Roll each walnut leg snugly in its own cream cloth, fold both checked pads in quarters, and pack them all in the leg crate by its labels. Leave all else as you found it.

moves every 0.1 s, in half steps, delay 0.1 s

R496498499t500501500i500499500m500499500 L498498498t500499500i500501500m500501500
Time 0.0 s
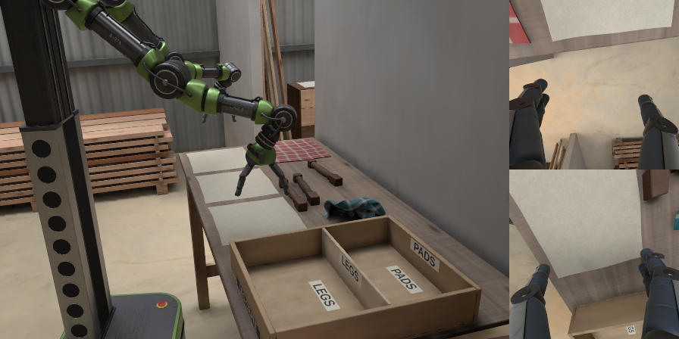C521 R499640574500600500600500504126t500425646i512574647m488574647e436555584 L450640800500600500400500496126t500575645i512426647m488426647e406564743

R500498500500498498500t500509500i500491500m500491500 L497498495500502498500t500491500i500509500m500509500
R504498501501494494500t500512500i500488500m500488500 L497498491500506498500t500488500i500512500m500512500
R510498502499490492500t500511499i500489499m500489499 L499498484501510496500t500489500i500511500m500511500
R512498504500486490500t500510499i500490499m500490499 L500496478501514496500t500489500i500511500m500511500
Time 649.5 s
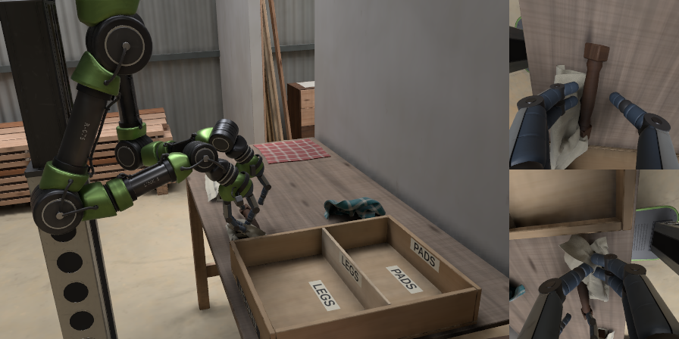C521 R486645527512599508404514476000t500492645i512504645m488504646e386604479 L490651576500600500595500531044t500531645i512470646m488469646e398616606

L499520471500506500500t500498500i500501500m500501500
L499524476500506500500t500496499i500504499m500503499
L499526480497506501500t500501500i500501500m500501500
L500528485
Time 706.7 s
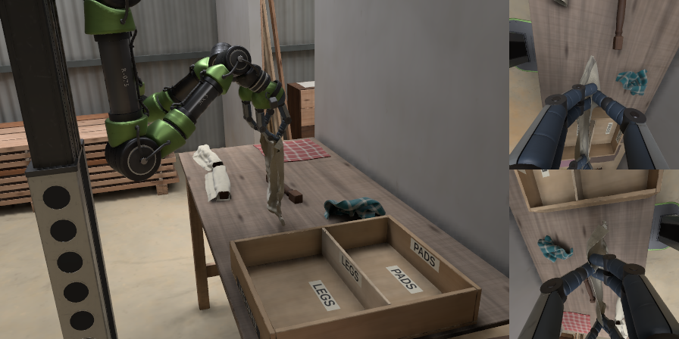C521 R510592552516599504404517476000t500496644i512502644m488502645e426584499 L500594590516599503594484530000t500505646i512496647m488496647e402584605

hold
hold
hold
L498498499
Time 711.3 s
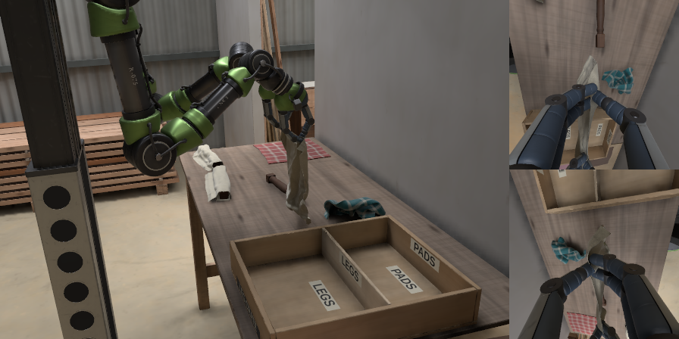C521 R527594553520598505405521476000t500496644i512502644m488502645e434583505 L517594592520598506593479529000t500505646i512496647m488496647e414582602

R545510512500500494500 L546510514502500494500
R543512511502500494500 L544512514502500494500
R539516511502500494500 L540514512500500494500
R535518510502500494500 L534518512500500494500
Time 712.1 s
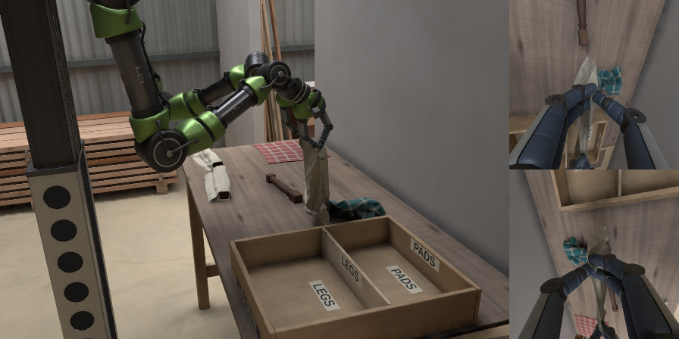C521 R540600557526596506407527476000t500496644i512502644m488502645e440582508 L530601596526596508592473529000t500505646i512496647m488496647e420581602

R492540499503500493500 L490540498501500492500
R476536495503500493500 L476536495501500492500
R464532492 L463532489
R459528490500500494500 L459528490502500494500
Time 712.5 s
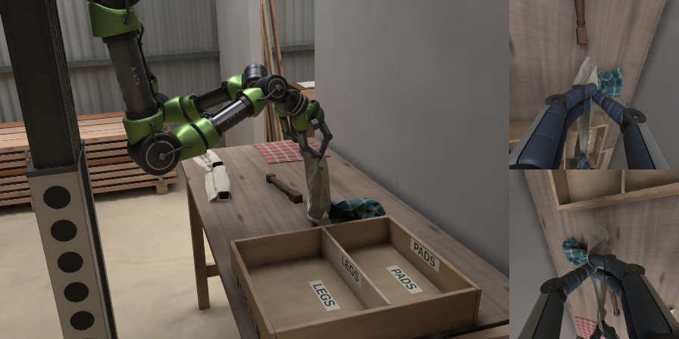C521 R539607557530595508408531477000t500496644i512502644m488502645e436583506 L529607596530595509591469528000t500505646i512496647m488496647e416582603

R457526489 L457524489
R459524490 L459524490502500496500
R463518489501500498500 L463520491
R467516491 L466516493
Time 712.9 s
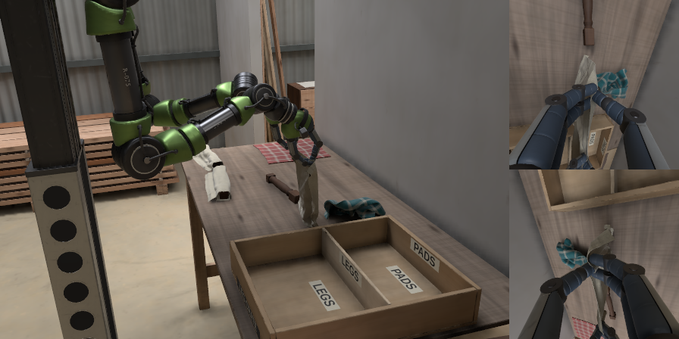C521 R533612555532594508408533477000t500496644i512502644m488502645e429584501 L523612594532594510590467528000t500505646i512496647m488496647e408583604

R471512492501500498500 L471512492
R474510494 L474508494
R479506494 L478508495
R483504495 L483504495501500498500
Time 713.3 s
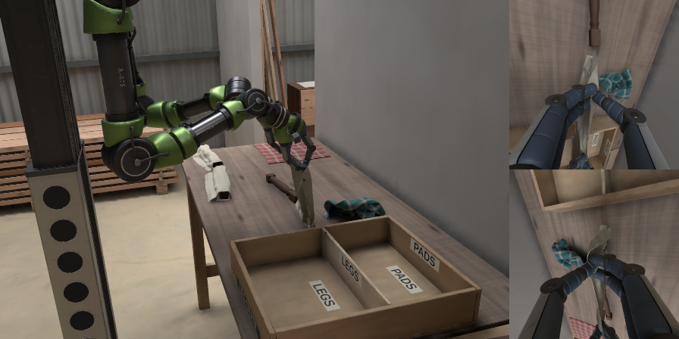C521 R528614554533594508409534477000t500496644i512502644m488502645e424584498 L518614593532594510590466528000t500505646i512496647m488496647e403584605

hold
hold
hold
hold
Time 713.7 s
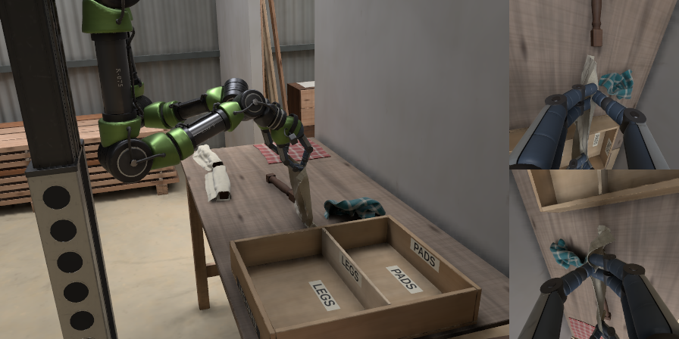C521 R527614553533594508409534477000t500496644i512502644m488502645e422584497 L517614592533594510590466528000t500505646i512496647m488496647e401584605

hold
R496498498
Re502510501 Le503510499
Re504520502 Le504520500
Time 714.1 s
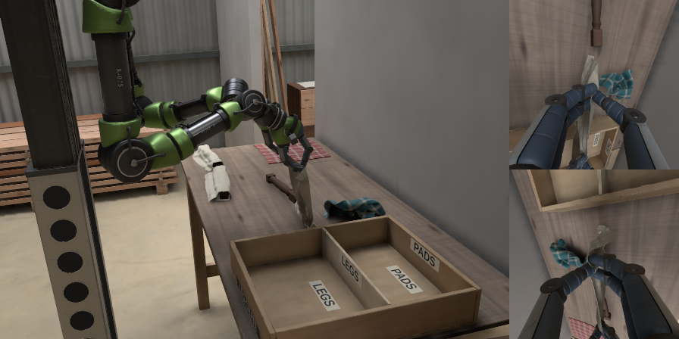C521 R527614553533594508409534477000t500496644i512502644m488502645e422584497 L517614592533594510590466528000t500505646i512496647m488496647e401584605

R498498499e507528505 Le507528499
Re509534506 L497496501e510534497
Re510540506 Le510538497
Re512546507 Le512544496
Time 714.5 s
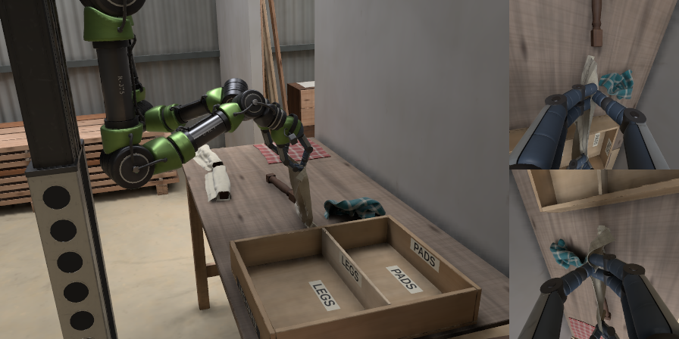C521 R527614553533594508409534477000t500496644i512502644m488502645e423587497 L517614592533594510590466528000t500505646i512496647m488496647e402587605

Re513550510 Le517548496
R498496499e517552511 Le519550495
Re517554511 Le519552495
Re519554512 L498498499e522552494
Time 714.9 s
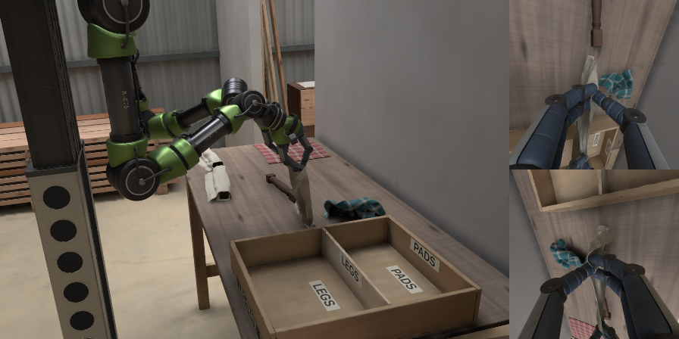C521 R527614553533594508409534477000t500496644i512502644m488502645e424595498 L517614592533594510590465528000t500505646i512496647m488496647e404595605

Re520554515 Le522552494
Re522554515 Le525552493
Re524554516 Le525550493
R497500501e522550515 Le525548493
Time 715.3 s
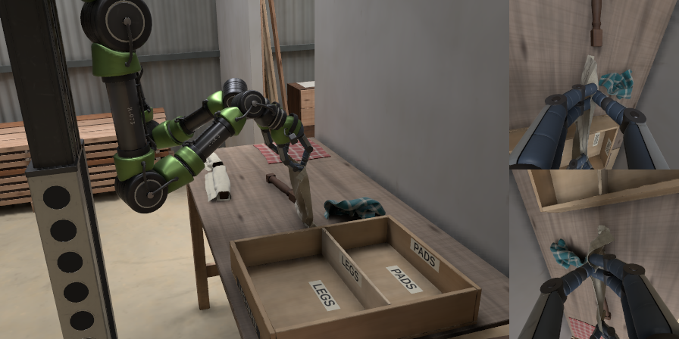C521 R527614553533594508409534477000t500496644i512502644m488502645e428604501 L517614592533594510590466528000t500505646i512496647m488496647e407604604

Re522544515 L498500499e525542493
Re519538512 Le522536494
R498500499e517532511 Le517530494
Re513524510
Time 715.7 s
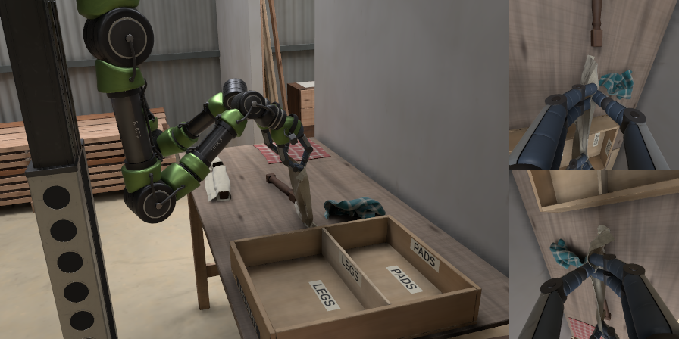C521 R527614553533594508409534477000t500496644i512502644m488502645e431612503 L517614592533594510590466528000t500505646i512496647m488496647e411611602

hold
hold
hold
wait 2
R494504500 L492504499
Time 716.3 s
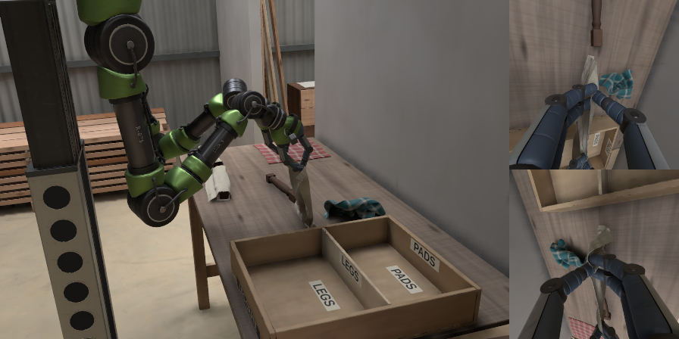C521 R527614553533594508409534477000t500496644i512502644m488502645e433615504 L517614592533594510590466528000t500505646i512496647m488496647e413614602

R488508497 L487508499
R479514494501500498500 L478514495
R471518492 L470518494
R463524489500500496500 L463524491501502498500
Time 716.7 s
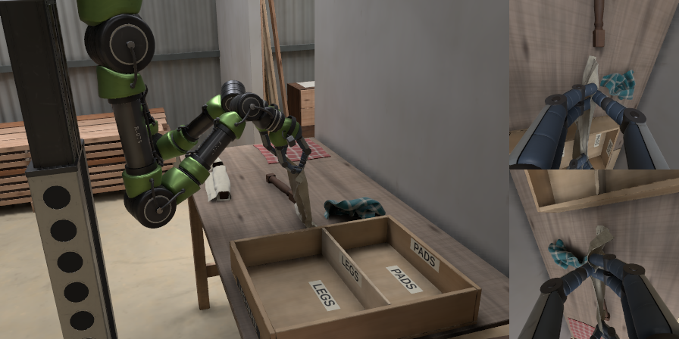C521 R525616553533594509409534477000t500496644i512502644m488502645e431615503 L515616592533594510590466528000t500505646i512496647m488496647e411615602

R457530489 L456530491
R453536487 L451534489
R450540486502500496500 L449538488501500498500
R450542486 L447542487502500496500
